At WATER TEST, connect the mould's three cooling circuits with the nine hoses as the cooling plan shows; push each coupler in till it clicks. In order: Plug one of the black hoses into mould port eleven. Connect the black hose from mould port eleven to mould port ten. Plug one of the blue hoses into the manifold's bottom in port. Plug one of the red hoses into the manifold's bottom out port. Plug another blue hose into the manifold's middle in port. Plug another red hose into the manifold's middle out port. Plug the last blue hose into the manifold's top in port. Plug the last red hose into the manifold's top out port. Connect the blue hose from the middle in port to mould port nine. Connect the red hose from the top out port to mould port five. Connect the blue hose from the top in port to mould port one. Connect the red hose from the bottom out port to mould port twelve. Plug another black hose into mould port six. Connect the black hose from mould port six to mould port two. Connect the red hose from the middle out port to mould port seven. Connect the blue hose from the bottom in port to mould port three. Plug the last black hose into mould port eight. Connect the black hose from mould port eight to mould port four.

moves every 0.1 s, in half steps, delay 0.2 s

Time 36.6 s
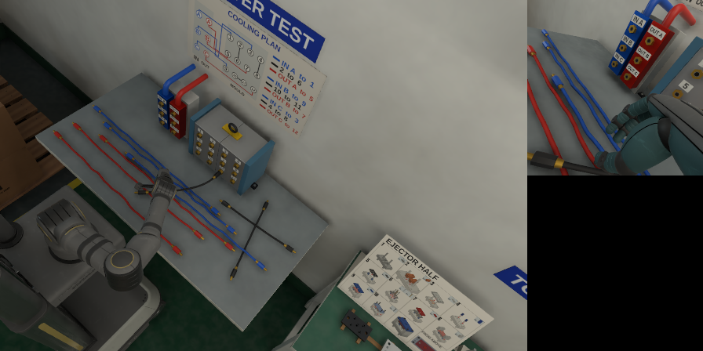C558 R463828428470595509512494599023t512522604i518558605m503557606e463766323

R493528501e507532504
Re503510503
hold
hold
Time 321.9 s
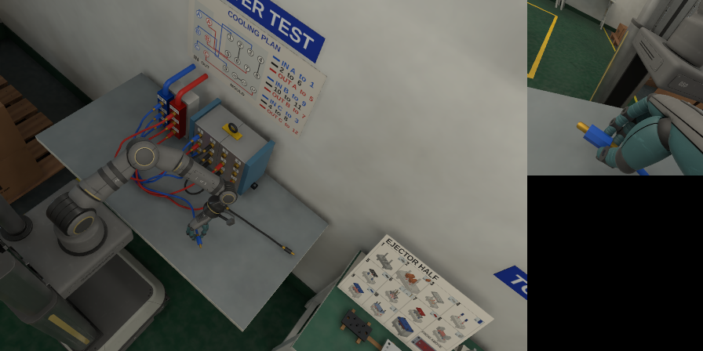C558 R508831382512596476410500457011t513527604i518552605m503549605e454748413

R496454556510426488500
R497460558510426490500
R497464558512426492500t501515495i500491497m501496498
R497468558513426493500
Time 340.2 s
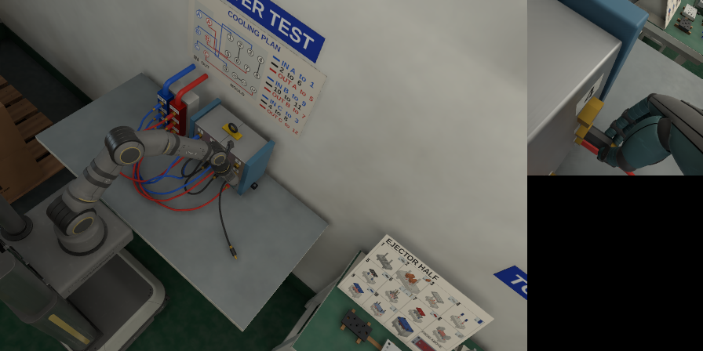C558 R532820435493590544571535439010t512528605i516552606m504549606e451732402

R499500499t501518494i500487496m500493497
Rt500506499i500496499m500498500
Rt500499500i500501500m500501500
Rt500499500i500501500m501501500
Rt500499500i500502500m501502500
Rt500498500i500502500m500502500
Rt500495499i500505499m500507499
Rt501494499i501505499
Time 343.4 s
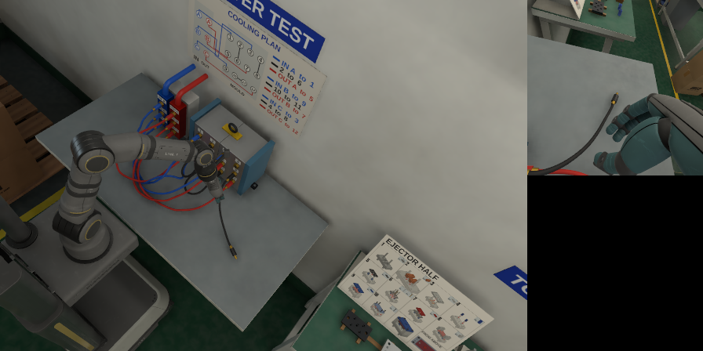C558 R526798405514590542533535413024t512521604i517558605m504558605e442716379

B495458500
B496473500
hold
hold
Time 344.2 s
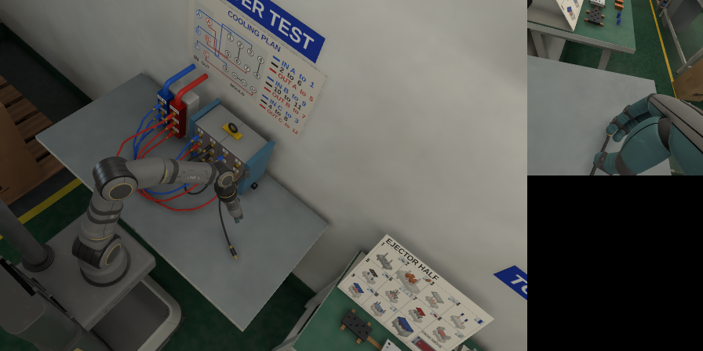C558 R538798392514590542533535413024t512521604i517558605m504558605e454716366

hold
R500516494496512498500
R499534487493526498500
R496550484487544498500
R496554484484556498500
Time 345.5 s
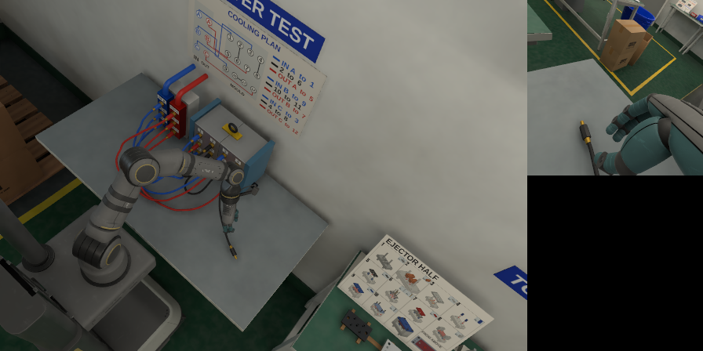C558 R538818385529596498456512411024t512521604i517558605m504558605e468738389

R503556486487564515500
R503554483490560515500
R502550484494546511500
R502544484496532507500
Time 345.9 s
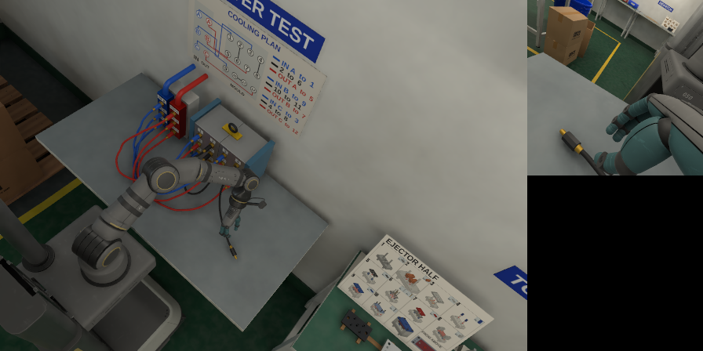C558 R538828382516596478423499436024t512521604i517558605m504558605e481755390

R500530492498516504500
R500514494
hold
hold
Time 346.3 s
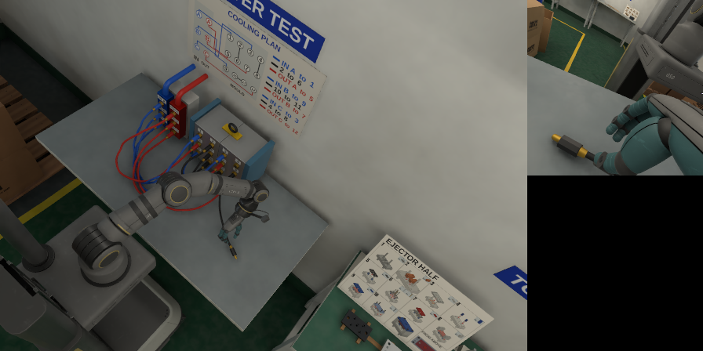C558 R537835379507596473413493452024t512521604i517558605m504558605e487763387

R509506480510498505500
R518516464517494509500
R521530461521494510500
R513536476518494510500
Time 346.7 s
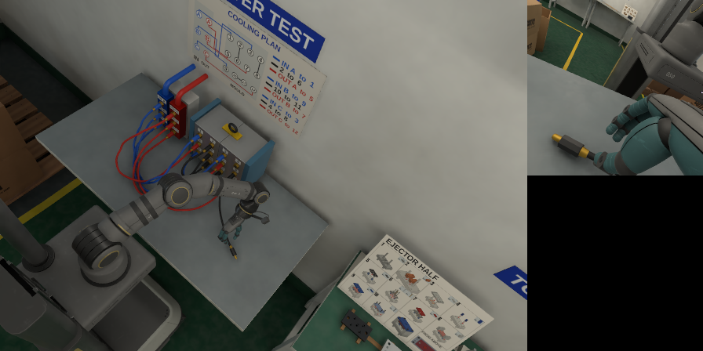C558 R538836378506597476413493451024t512521604i517558605m504558605e488763385

R505538490513496507500
R500532497
R499526501
R500520503
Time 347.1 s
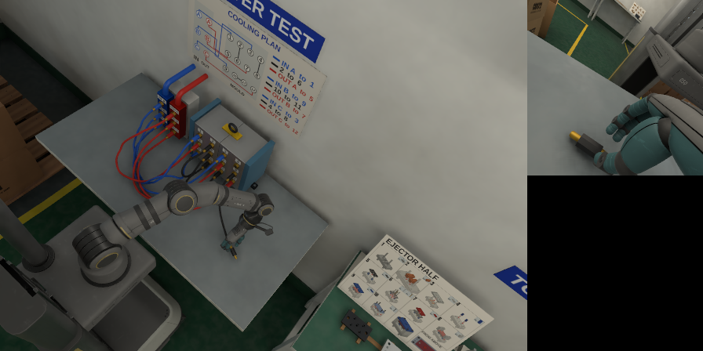C558 R540842374500599486415493448024t512521604i517558605m504558605e491766382

R500512503
hold
hold
hold
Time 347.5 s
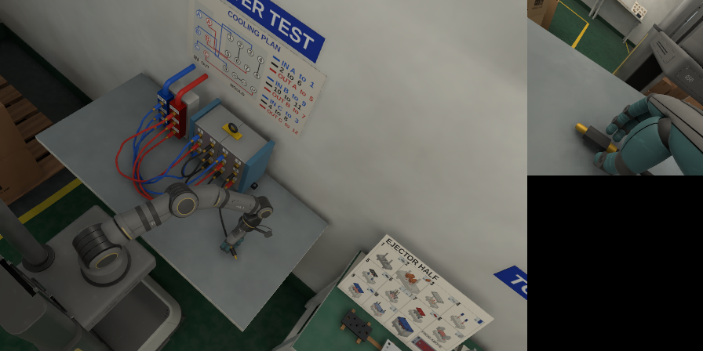C558 R540846374500599487415493448024t512521604i517558605m504558605e492768382

Rt500503500i500498500m500497500
Rt500505500i500496500m500495500
Rt500505500m500495500
Rt500505500i500496500m500494500
Rt500504500i500496500m500494500
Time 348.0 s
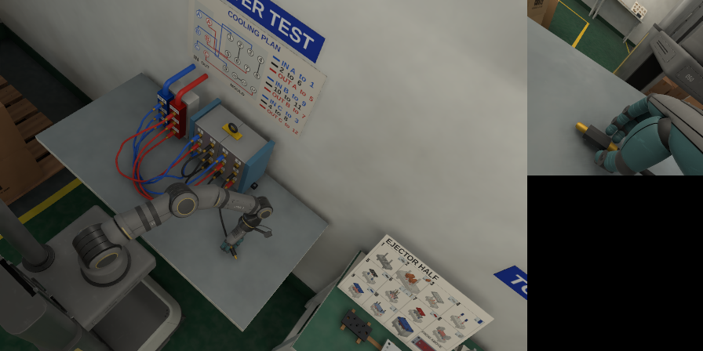C558 R540846374500599487415493448017t513525605i517555605m504554606e492768382

Rt500499500i500499500m500494500
Rt500499500i500501500m500494500
Rt501509497i500495498m500498498
Rt502519494i500490497m500497497
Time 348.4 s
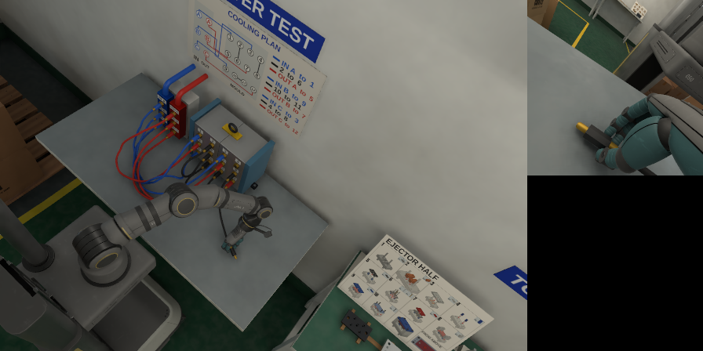C558 R540846374500599487415493448014t513524605i517554605m504548606e492768382

Rt502525490i500486495m500495496
Rt502522492m500493497
hold
R500498500
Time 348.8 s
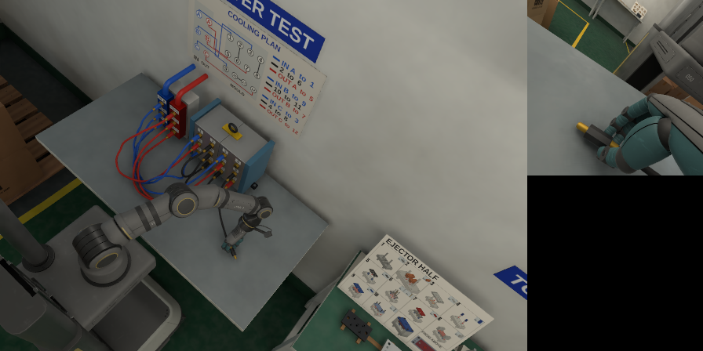C558 R540846374500599487415493448010t512528604i518553605m504549605e492768382

R500484500i499486495
R497466503500496500500
R493444510502484496500
R488428519502468490500
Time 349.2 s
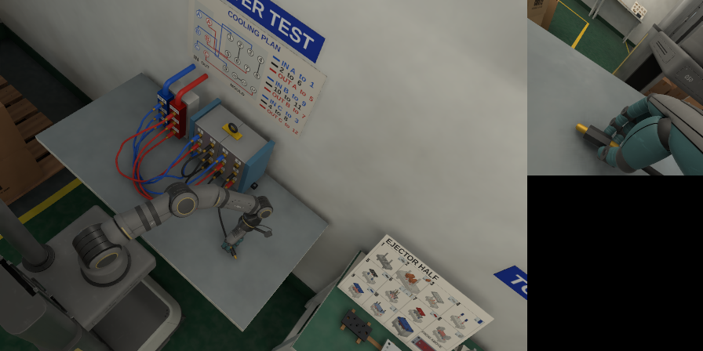C558 R540843374500599487415493447010t512528604i518552605m503550606e491766382

R482420531503450486500
R476418542506438483500
R470424550508430482500
R467434556510428482500
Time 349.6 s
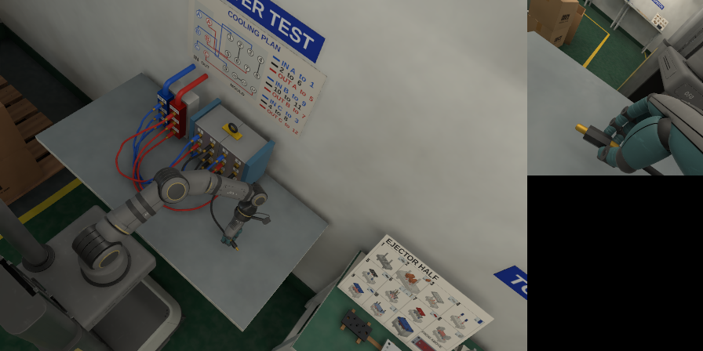C558 R538830379511599491432501427010t512528604i518552605m503550606e480750388

R467444559512426483500
R467452559513426485500
R469460560516426485500
R467466561517428489500
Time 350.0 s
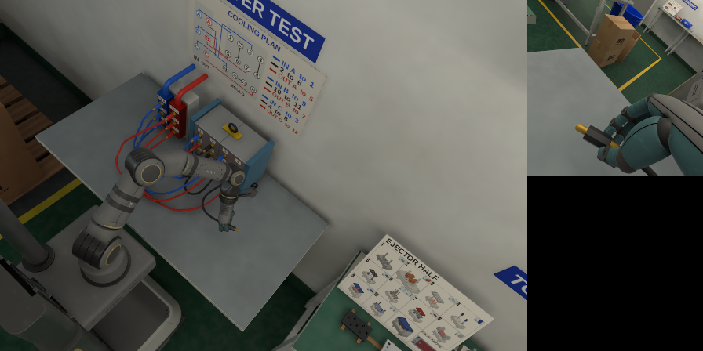C558 R532819390523597506471513405010t512528604i518552605m503550606e462733388

R467468564520428492500
R467470564520428495500
R467468567521426496500
R473464570521428496500
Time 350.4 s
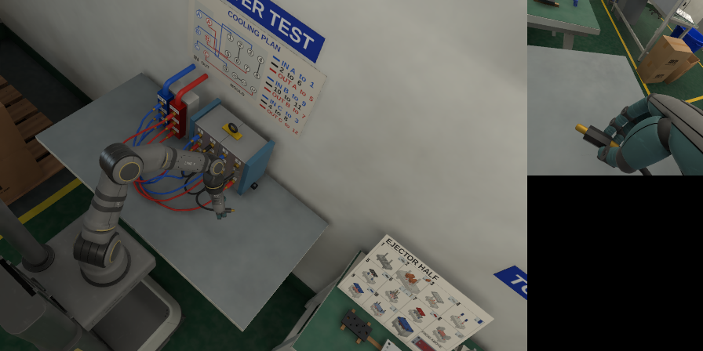C558 R526813402521594528516524404010t512528604i518552605m503550606e452723380

R481462576521428499500
R495466579521432502500
R515476580518442505500
R532486574514456503500
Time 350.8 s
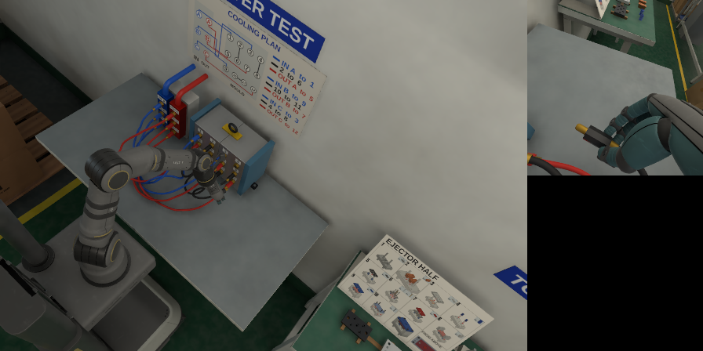C558 R522807416505589546556535425010t512528604i518552605m503550606e449717371

R538494560508474503500
R536498546
R522500526
R511500512
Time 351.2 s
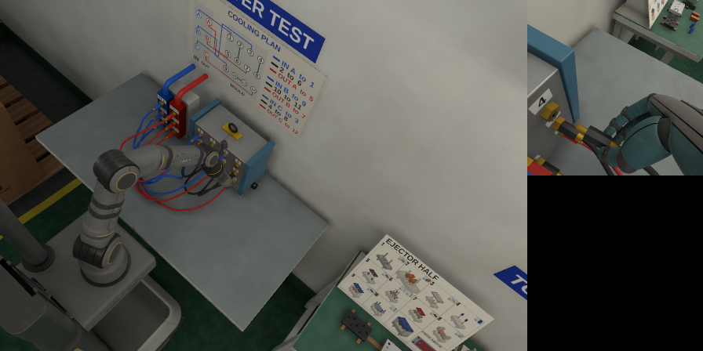C558 R527805428494586551569541440010t512528604i518552605m503550606e454720375

hold
hold
R503502506501504499500
R507502513501510499500
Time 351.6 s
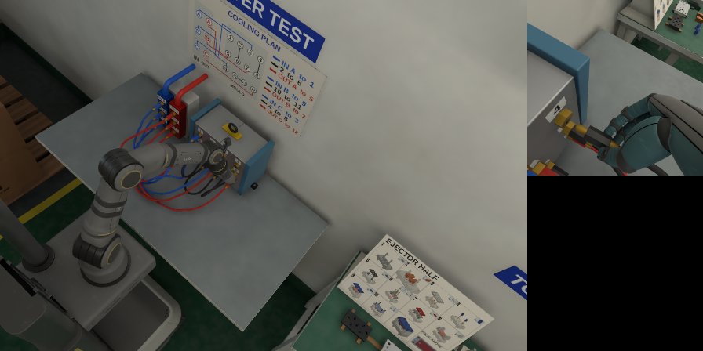C558 R528805429494586551569541440010t512528604i518552605m503550606e455721376

R508502514
R511500512
R510500507
R508500506
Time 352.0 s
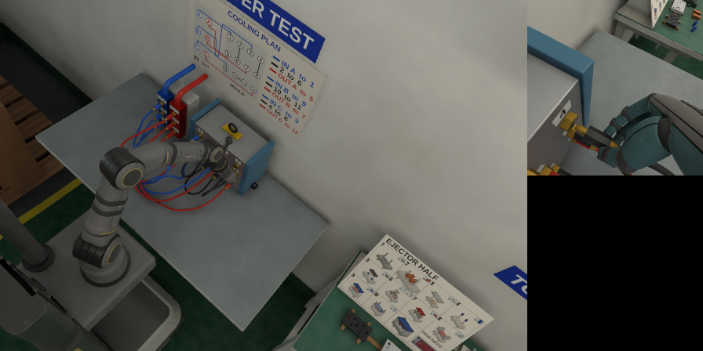C558 R529806431496585552566541437010t512528604i518552605m503550606e456722378

R507500507
R506500506
R506498506
hold
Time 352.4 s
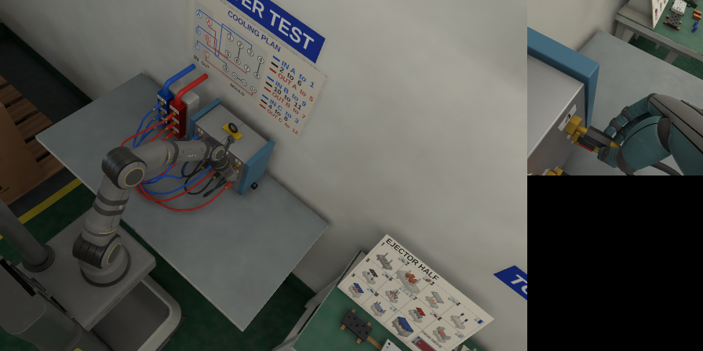C558 R530806432496586552566541437010t511528604i518552605m503550606e456723379

hold
hold
R504500507501498499500
R507500510503496497500
R510500513503494497500
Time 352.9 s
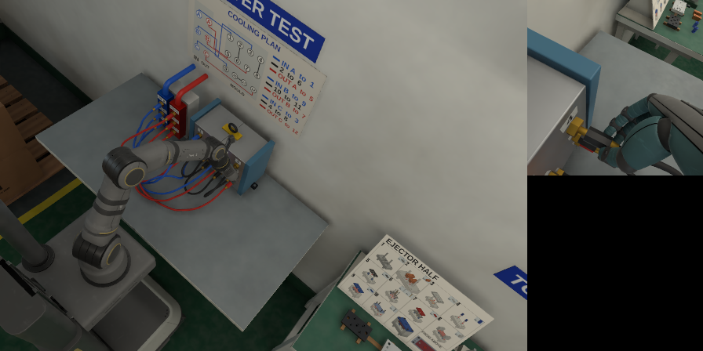C558 R531805433496586552567541437010t511528604i518552605m503550606e457724379

R510502513503494497500
R509500516503494500500
R509498519
R512498522
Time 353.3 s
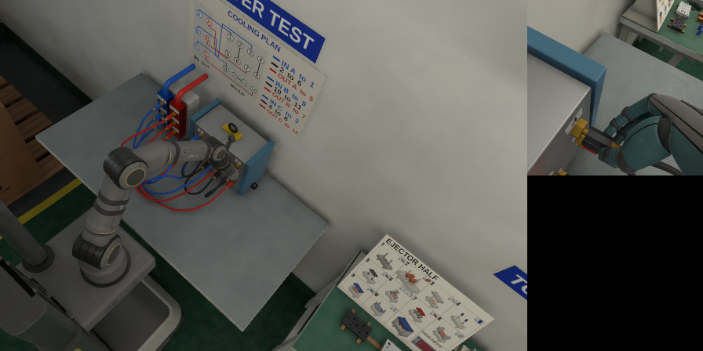C558 R532806434496585552569541440010t511528604i518552605m503550606e457724380

R511498523
R508498523
R502498517
R498500507
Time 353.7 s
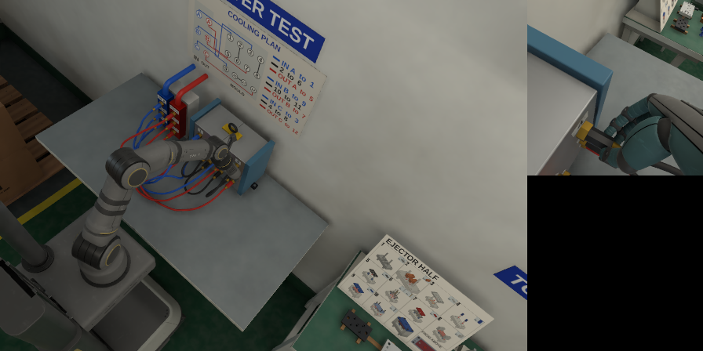C558 R533805435495585552569541440010t510528604i518552605m503550606e459725380

R496502496
R496502496
hold
hold
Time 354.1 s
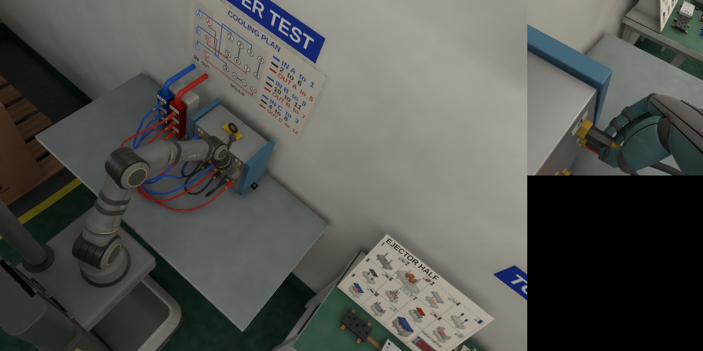C558 R532806435495585553569541441010t512528604i518553605m503550606e458724380

hold
Rt503518493i499488496m500495497
Rt501502498i499501499m500506499
Rt501485501i500514501m500516500
Rt501478500i500518500m500520500
Rt500477500i500518500m500517500
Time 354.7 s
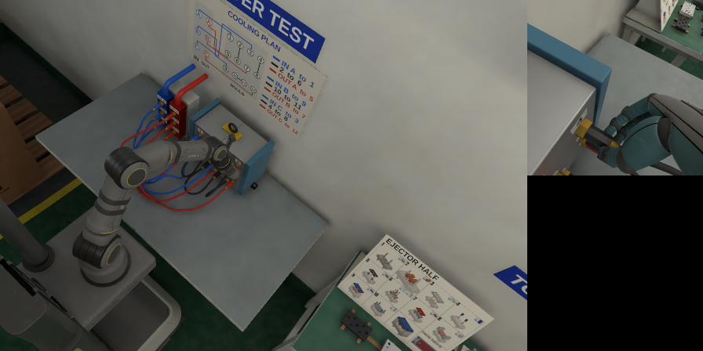C558 R532806435495585553569541441016t512527604i518556605m503555605e458724379

Rt500487500i499509500
Rt500496500
hold
R497488491i500499500
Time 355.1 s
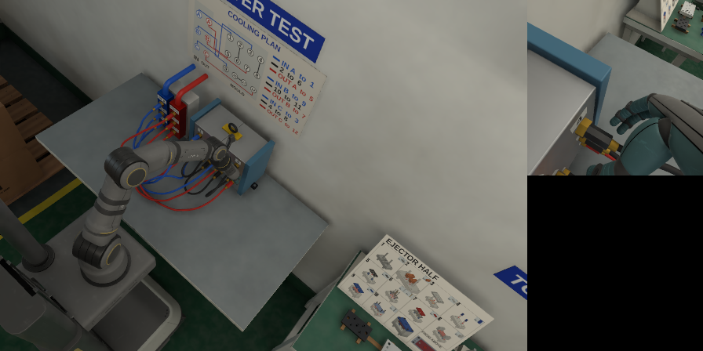C558 R532806435495585553569541441054t513506604i518573606m503572605e458724379

R491470476
R482448451
R472432427
R474420409
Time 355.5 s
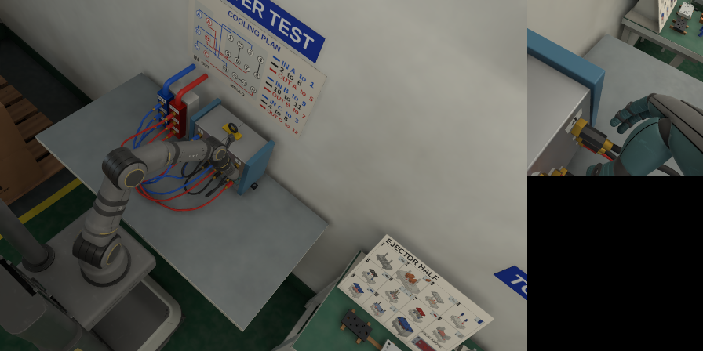C558 R530801431495584553570541441052t513507604i517572606m503572605e455721375

R486412401
R501410397
R511412398
R498428402
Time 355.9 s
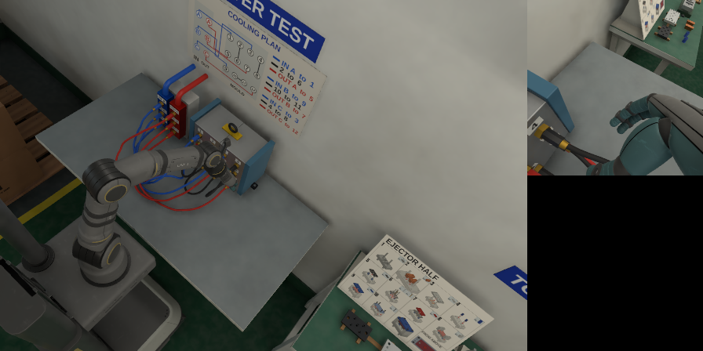C558 R527786414495584554570541441052t513507604i517572606m503572605e449713359

R466450409
R441470421
R434484436
R450492456
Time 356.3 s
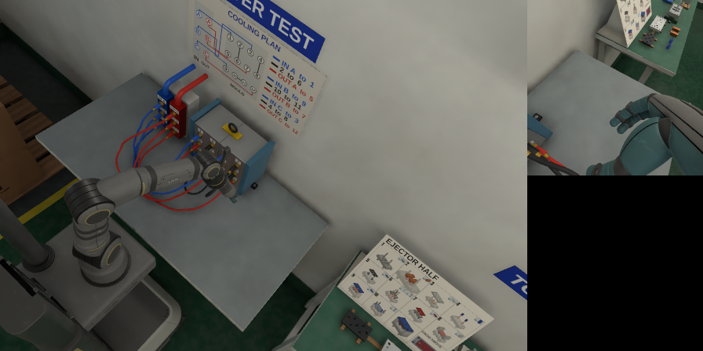C558 R523776398495584554570541441052t513507604i517572606m503572605e442711342

R474498478
hold
hold
R501500501
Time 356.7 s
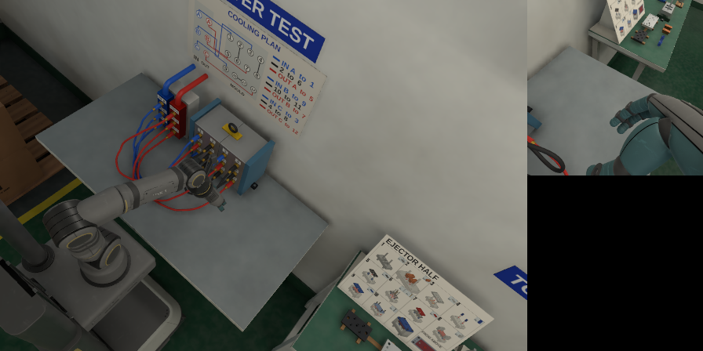C558 R516775392495584553570541441052t513507604i517572606m503572605e437711334

hold
hold
hold
hold
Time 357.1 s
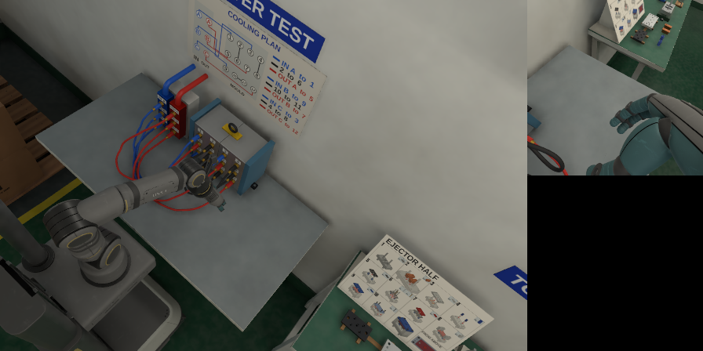C558 R516775392495584553569541441052t513507604i517572606m503572605e437711334

hold
hold
hold
hold
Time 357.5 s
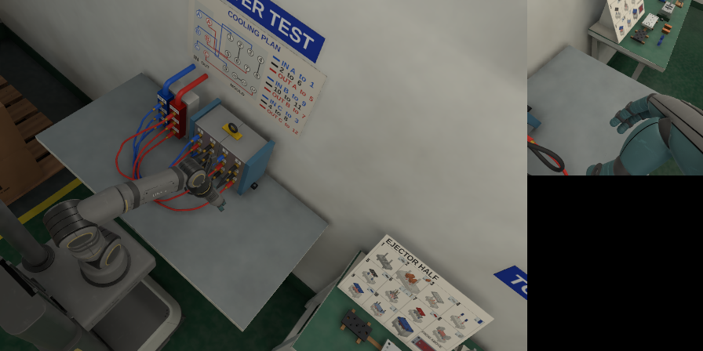C558 R516775392495585553569541441052t513507604i517572606m503572605e437711334

done
